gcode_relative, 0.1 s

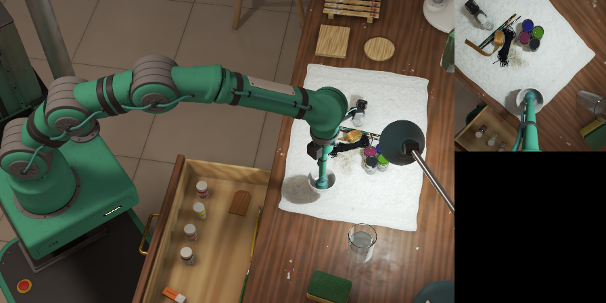R 424 597 159, 0 0 -100, 99 15 0, 0. Camera 1255 -98 1787, -52 27 -81, 54 84 -7

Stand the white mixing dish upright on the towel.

G4 P0
